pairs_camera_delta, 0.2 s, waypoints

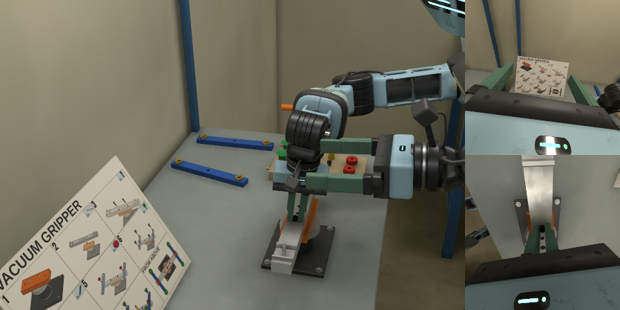R 135 129 1186, -5 85 52, -99 -10 7, 12. L 126 10 773, -95 -3 31, 30 -39 87, 110. Base. Camera 825, -5 -87 -48

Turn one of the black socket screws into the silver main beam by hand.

R: position x=+2 y=+0 z=-1 rotation rx=+0.0 ry=-0.1 rz=+0.2 grip=+12 | L: position x=+0 y=+0 z=+0 | base forward=+0 left=+0 turn_left=+0.0
